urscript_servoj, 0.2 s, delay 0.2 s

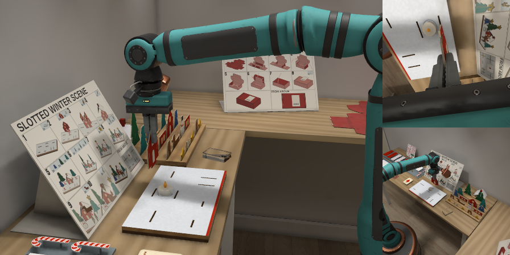R joints -5 -1 100 -1 82 81, 642 53 159, -3 -1 -100, 97 25 -3, 2. Base. Camera 104 933 548, 41 -85 -33, -90 -43 0
servoj([-0.0945, -0.0089, 1.7525, -0.0099, 1.4263, 1.4170])
rq_move(250)
set_base([0.000, 0.000, 0.0000])

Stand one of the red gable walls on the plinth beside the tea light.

servoj([-0.1505, -0.0207, 1.8591, -0.0021, 1.3333, 1.4718])
rq_move(254)
